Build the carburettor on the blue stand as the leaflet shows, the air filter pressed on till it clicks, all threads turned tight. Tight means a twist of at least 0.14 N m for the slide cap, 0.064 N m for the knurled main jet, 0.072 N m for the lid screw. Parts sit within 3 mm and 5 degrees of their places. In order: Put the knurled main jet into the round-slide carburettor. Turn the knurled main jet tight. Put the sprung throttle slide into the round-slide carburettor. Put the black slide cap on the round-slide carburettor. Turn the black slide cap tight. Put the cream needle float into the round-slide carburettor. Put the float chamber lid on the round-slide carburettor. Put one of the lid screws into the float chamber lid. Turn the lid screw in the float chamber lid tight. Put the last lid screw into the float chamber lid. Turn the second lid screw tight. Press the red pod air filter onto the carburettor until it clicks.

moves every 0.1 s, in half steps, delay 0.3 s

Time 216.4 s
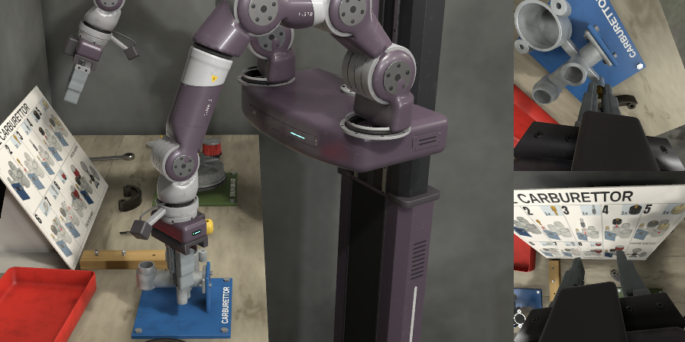C523 R398620637459591491479500598051e471519653 L468672531500600500567500426011e498554549

L502498500500498500508
hold
L502498502
L502498502500494500500
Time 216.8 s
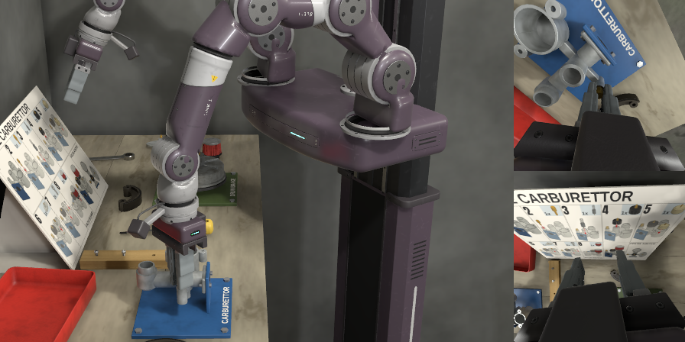C523 R398620637459591491479500598051e471519653 L468672531500600500565500424019e498554549

L502498502500458500500
L502498502498418500500
L502498500498396500500
L502498500500392500500
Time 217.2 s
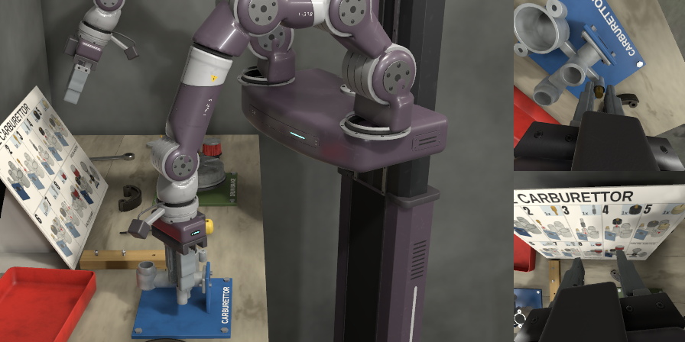C523 R398620637459591491479500598051e471519653 L468672531501600500567500425019e498554549

L502498500500392500500
L502498502498392500500
L502498502498392498500
L502500502500392500500
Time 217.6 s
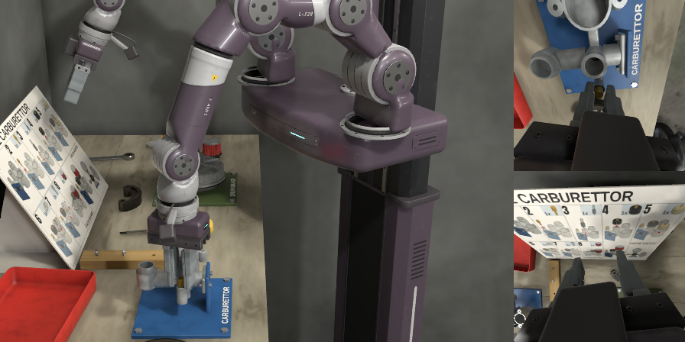C523 R398620637459591491479500598051e471519653 L468672531500600500599500483019e498554549

L502500500500394500500
L502498500500394500500
L502498500500392500500
L502498502500392500500
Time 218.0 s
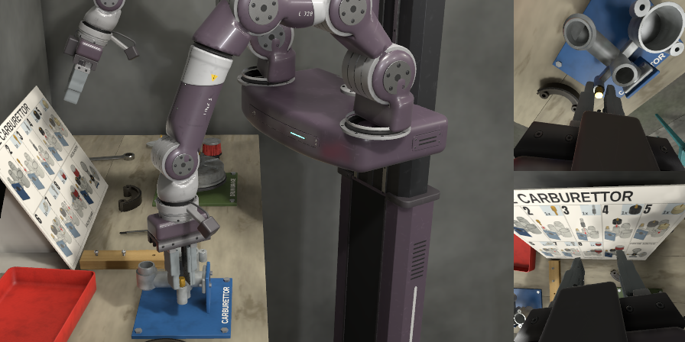C523 R398620637459591491479500598051e471519653 L468672531500600500581500558019e498554549

L502498502500392498500
L500498502500392498500
L500500500498394500500
L502498500498392500500
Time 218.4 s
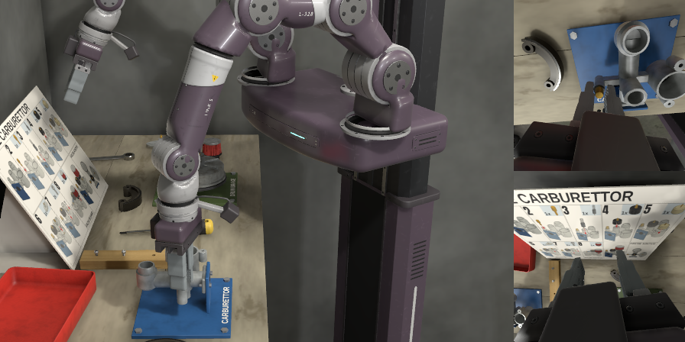C523 R398620637459591491479500598051e471519653 L468672531500600500517500599019e498554549

L502498500500394500500
L502498502500400500481
L502498502500436500500
hold
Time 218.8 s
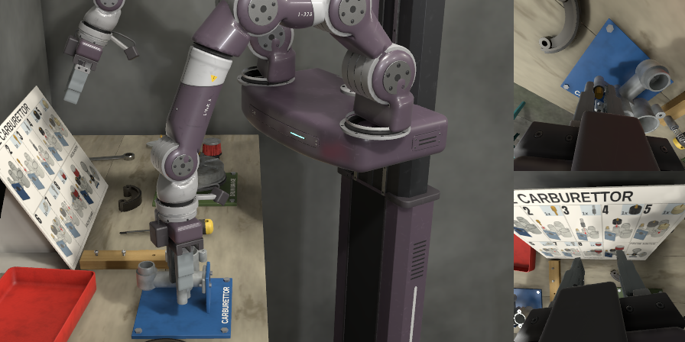C523 R398620637459591491479500598051e471519653 L468672531501600500442501582019e498554549

hold
L502500500500500500500
hold
hold
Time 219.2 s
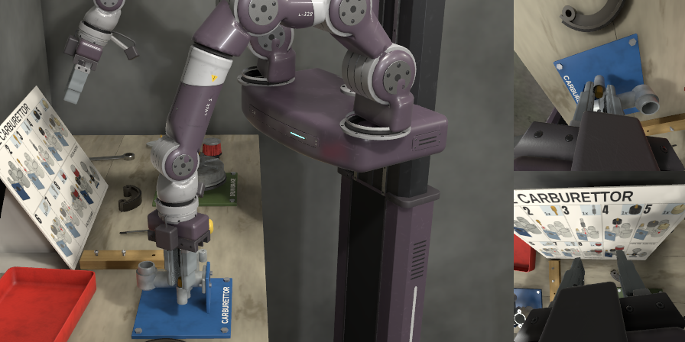C523 R398620637459591491479500598051e471519653 L468672531501600500411500546019e498554549

hold
L502498500500508500500
L502498500500544500500
L502498500500582502500
L502498500500604502500
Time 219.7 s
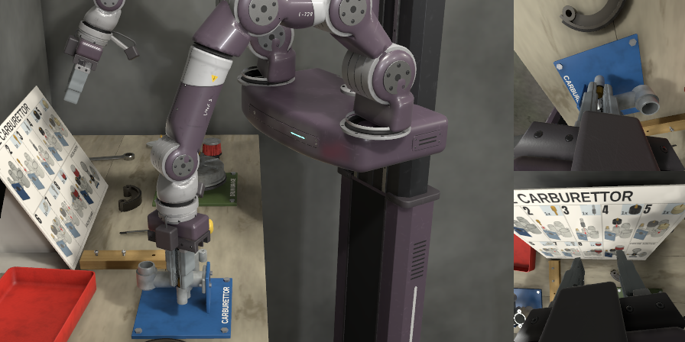C523 R398620637459591491479500598051e471519653 L468672531501600500411500546011e498554549

L502498500500608500500
L502498500500608500500
L502498500500606500500
L502498500500608500500
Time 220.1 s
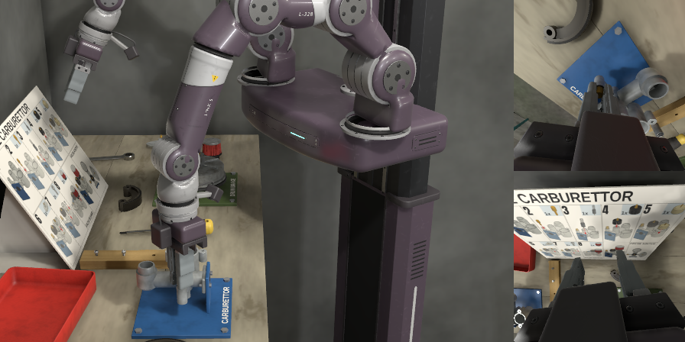C523 R398620637459591491479500598051e471519653 L468672531500600500444500583011e498554549

L502498500502608502500
L502498502502610502500
L502498502500610500500
L502498502500610500500
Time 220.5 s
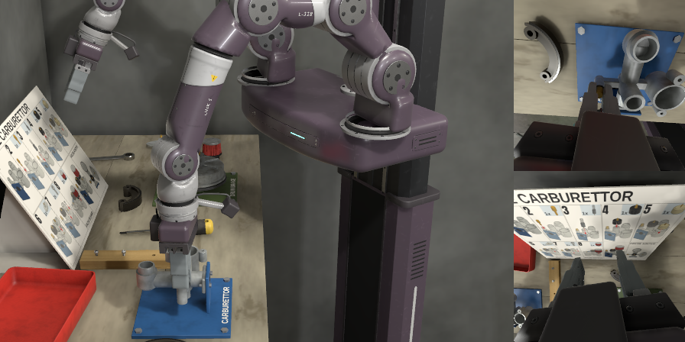C523 R398620637459591491479500598051e471519653 L468672531501600500508500600011e498554549

L502498502500610500500
L502498500502608500500
L502498500502608500500
L502498500502610502500
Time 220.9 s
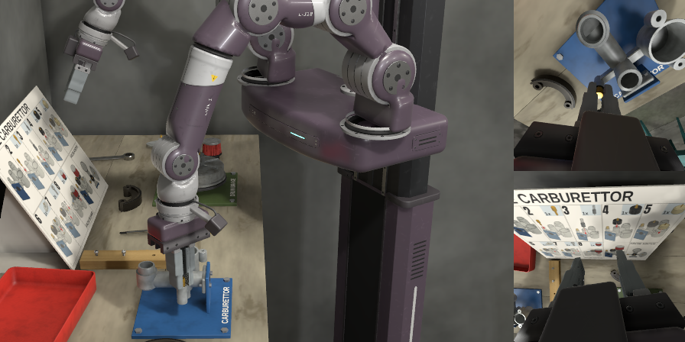C523 R398620637459591491479500598051e471519653 L468672531500600500582500557011e498554549

L502498502500608502500
L502498502500608500500
L502498502500602500500
L502498500500566500500
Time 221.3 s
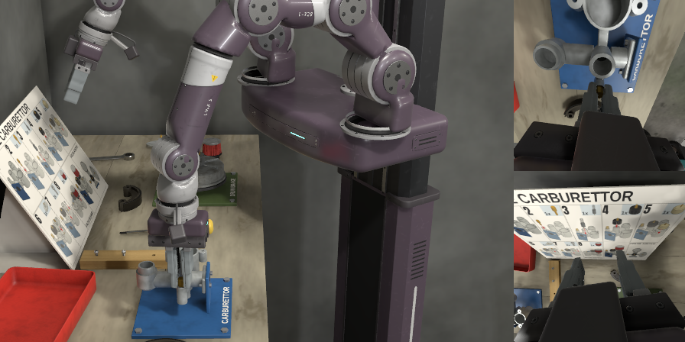C523 R398620637459591491479500598051e471519653 L468672531500600500598500483011e498554549

L502498500500528500500
hold
hold
L502498502500500500510
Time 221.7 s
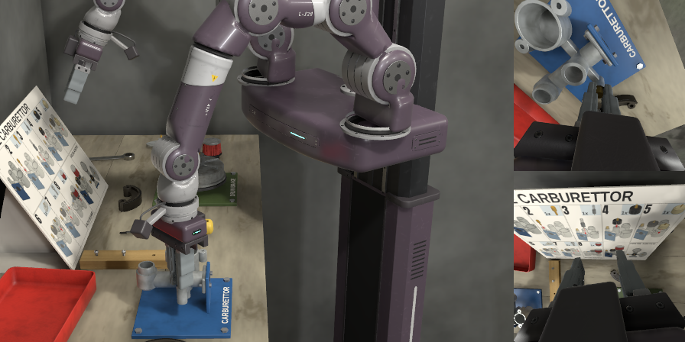C523 R398620637459591491479500598051e471519653 L468672531500600500569500428011e498554549

L502498502500500500508
hold
hold
L502496500
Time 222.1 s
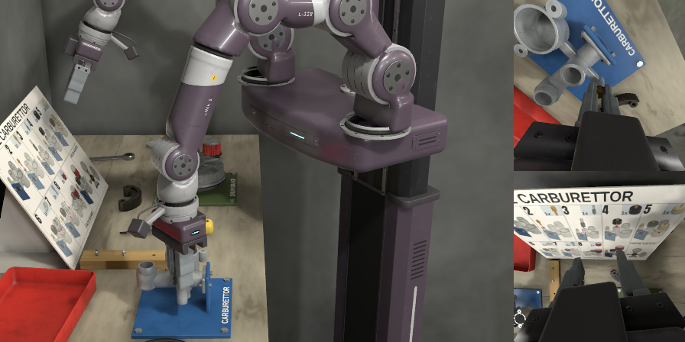C523 R398620637459591491479500598051e471519653 L468672531500600500565500424019e498554549

L502474502
L502450508500500502503
L501432533500498502500
L499428562
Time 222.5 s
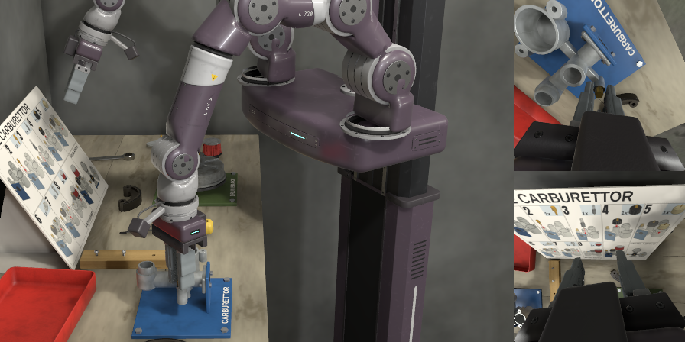C523 R398620637459591491479500598051e471519653 L468671531501600500565500424019e498554549

L499438586
L498456601500502498505
L498478609502506498500
L498494611502508500500
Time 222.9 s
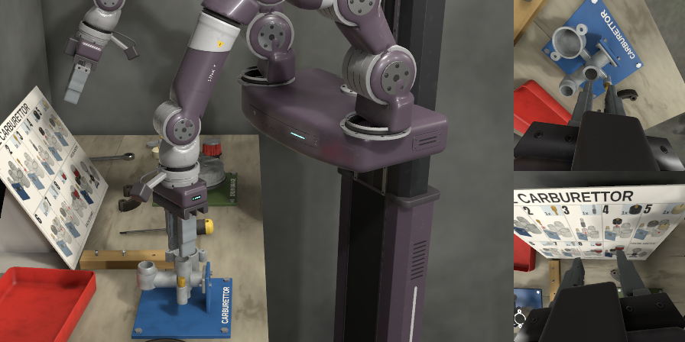C523 R398620637459591491479500598051e471519653 L467659538499600500566500425022e502543555

L500508611502510500500
L500520609502510500504
L500532600502508500500
L500540590
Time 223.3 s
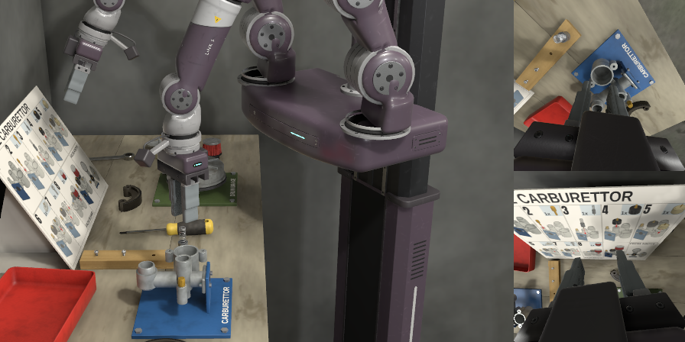C523 R398620637459591491479500598051e471519653 L466654563500600499563500422027e504538569

L501538569502504500500
L500530547
L501516524
L502506508
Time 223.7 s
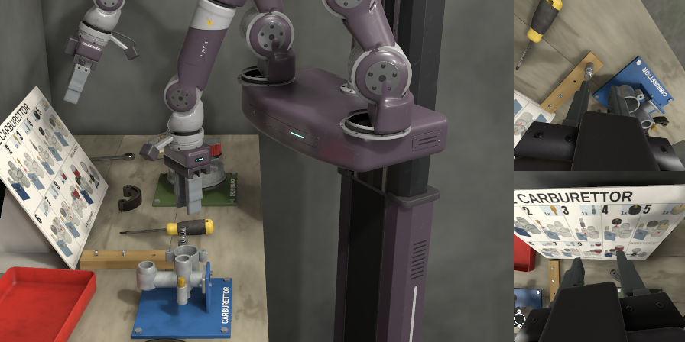C523 R398620637459591491479500598051e471519653 L466661582500600499559499419031e500541581

hold
L502500500500500502500
hold
hold
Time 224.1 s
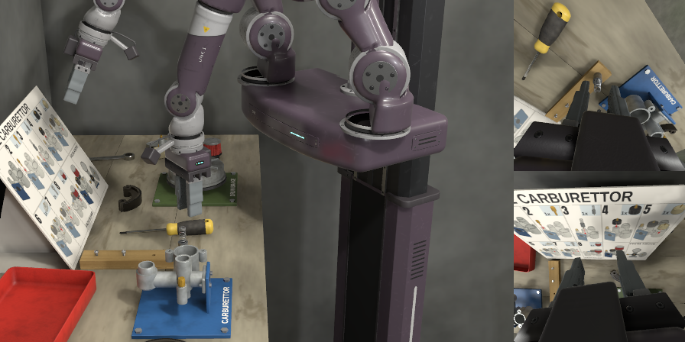C523 R398620637459591491479500598051e471519653 L466664587501600500558500419031e498544585

L492510494500498500500
L482522486500496500500
L482532486500494500500
L488534490
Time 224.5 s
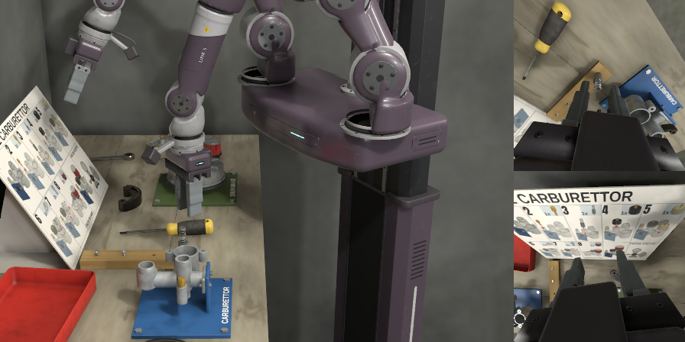C523 R398620637459591491479500598051e471519653 L465664587500600500558500419031e498544585

L495528495
L502518498
L504510499
hold
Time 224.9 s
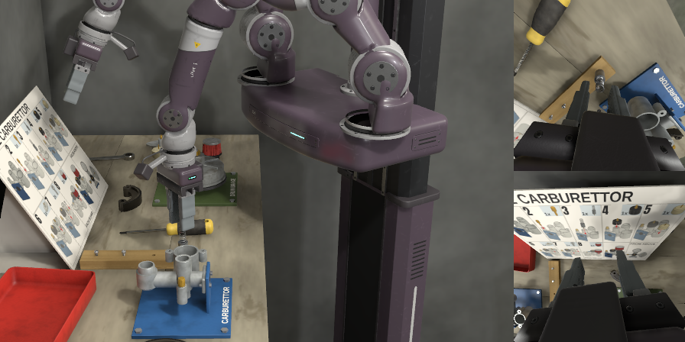C523 R398620637459591491479500598051e471519653 L462671585501600500561500420031e493550584

hold
L502498500500500500477
hold
hold
